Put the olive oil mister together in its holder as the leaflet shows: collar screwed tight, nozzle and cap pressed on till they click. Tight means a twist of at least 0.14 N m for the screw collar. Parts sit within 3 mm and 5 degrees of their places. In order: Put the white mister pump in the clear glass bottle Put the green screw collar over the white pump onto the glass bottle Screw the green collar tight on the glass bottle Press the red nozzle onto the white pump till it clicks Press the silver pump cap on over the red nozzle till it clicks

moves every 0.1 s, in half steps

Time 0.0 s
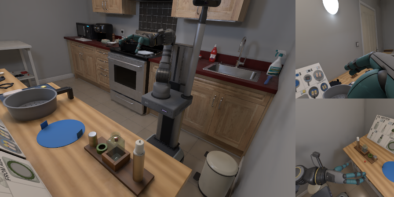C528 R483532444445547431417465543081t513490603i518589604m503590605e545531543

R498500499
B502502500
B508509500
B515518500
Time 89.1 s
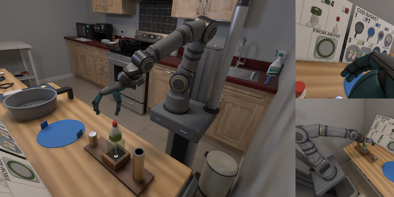C528 R472577364493595470401491492051t513508605i518571605m504571605e562507423

R472538540475534499500
R472542540475536499500
R474544539477536499500
R474546537477536499500
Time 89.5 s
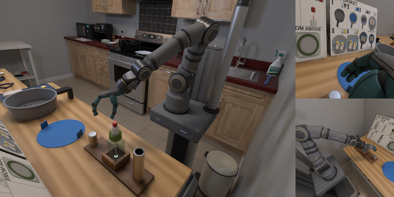C528 R467584371486590458402492515051t513508605i518571605m504571605e562508419

R474548537477534499500
R474548537475534499500
R474548537477534499500
R477548536477532501500
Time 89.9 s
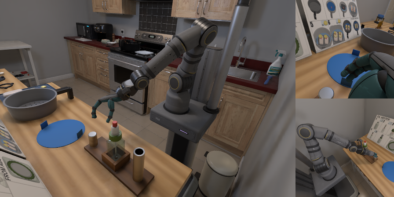C528 R463592377478583449406496534051t513508605i518571605m504571605e559509413

R479540529481526499500
R485530521487520500500
R491518513
R495508506498504499500
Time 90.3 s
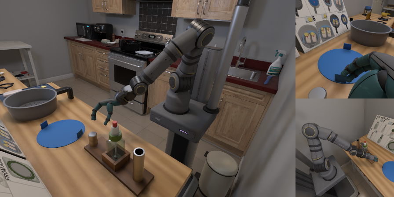C528 R460598381470578445412500547051t513508605i518571605m504571605e554510409

hold
hold
R500500500500500500500
hold
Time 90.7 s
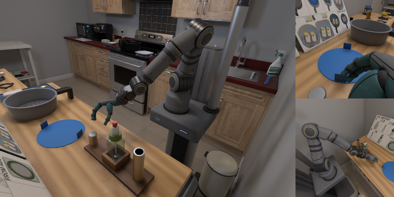C528 R460598381471578445412500547051t513508605i518571605m504571605e554510410

hold
R490518486
R482538474
R475556464
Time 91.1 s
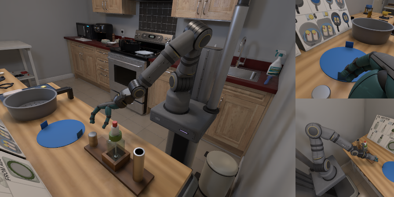C528 R458602378470578445412500547051t513508605i518571605m504571605e551512406

R476560461500500500500
R479554465
R486542473e480534456
R491524484
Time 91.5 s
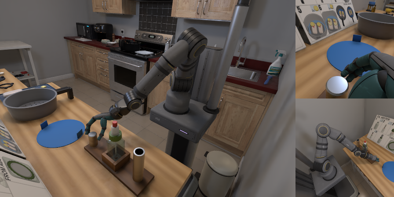C528 R454611372470578445412500547051t513508605i518571605m504571605e545518397

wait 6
R498498501
hold
hold
hold
Rt500507500i500494500m500495500
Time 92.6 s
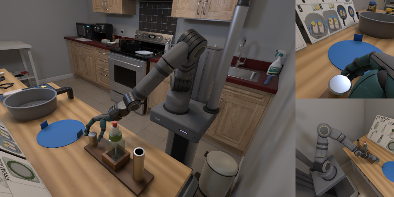C528 R454612372470578445412500547051t513508605i518571605m504571605e545519395

Rt500513500i500489500m500489500
R500500500t500513500i500488500m500488500
Rt500511500i500489500m500488500
Rt500506499i500495500m500498500
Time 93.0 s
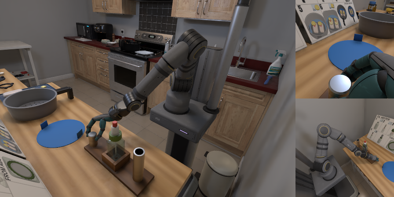C528 R454612372470578445412500547030t513518605i518560606m504561605e545519395

Rt501517495i500490497m500497498
Rt503528489i499484494m500494496
Rt503529489i499482494m500491497
R498484501t503529489i499479493m500489497
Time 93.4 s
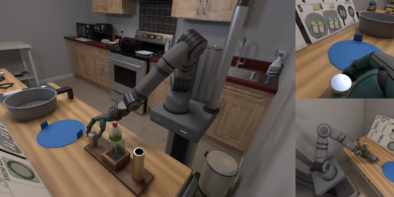C528 R454612372470578445412500547027t513521604i517560605m503561604e545520395

R498460501500498500500
R498428501500496500500
R498402501502494499500
R500386500502494499500
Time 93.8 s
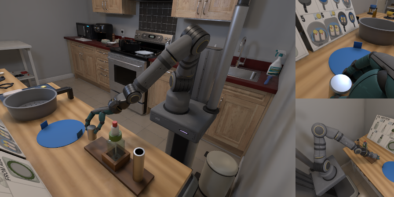C528 R454601372471578445411500546026t512521604i517560605m503560605e549514402

R500378500502494499500
R499378498502494499500
R498376499502494499500
R508386491502492499500
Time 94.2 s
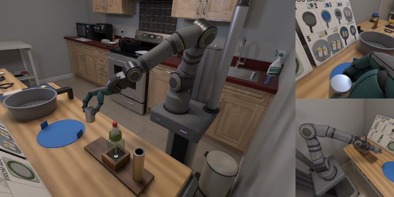C528 R454578372474579445409500542026t512521604i517560605m503560605e558510412

R527398477502490499500
R553426459504484499500
R575460442504482499500
R589488434506480498500e552510514
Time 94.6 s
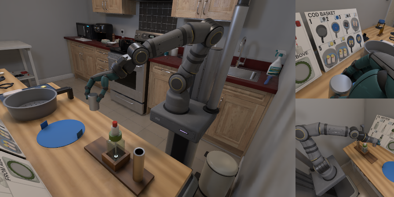C528 R463564365480581444406500534026t512521604i517560605m503560605e567510416

R590502431506480498500e549512510
R580504439503482497500
R563504452503486497500
R541502469501490498500
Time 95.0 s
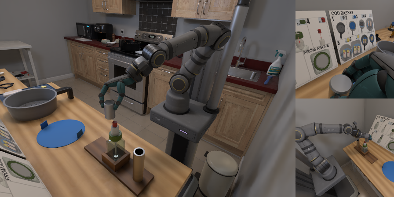C528 R478564354486582445403500524026t512521604i517560605m503560605e575512418

R520502484
hold
hold
hold
hold
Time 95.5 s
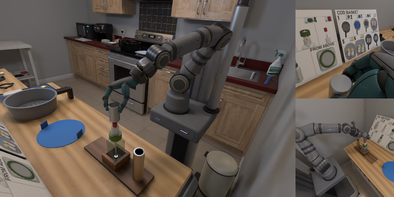C528 R481565352488582445402500521026t512521604i517560605m503560605e576512418

hold
hold
R496500499
hold
hold
R498500501
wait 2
R499512502498500501500
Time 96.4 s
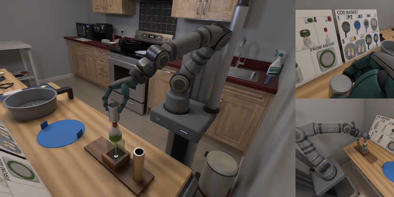C528 R481565352488582445402500521026t512521604i517560605m503560605e576512418

R501522504494500502500
R501528502
R499528502
R498526501
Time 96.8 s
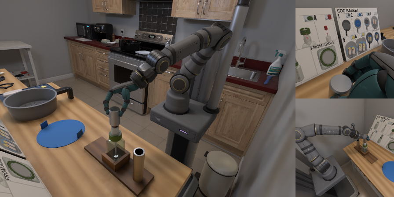C528 R481569352487581443402500521026t512521604i517560605m503560605e576512418

R498526501
hold
R498508501
hold
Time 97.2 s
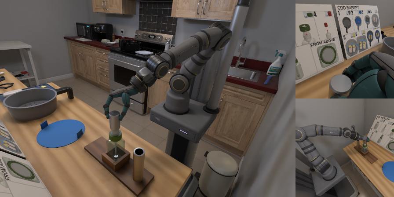C528 R481572352487581443402500521026t512521604i517560605m503560605e575512417

hold
hold
R498512501
R498526499
R498532501
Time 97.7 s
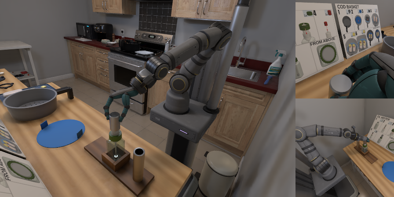C528 R481575352487581443402500521026t512521604i517560605m503560605e575512416

R498530501
R498522501
R498518501
R498514501
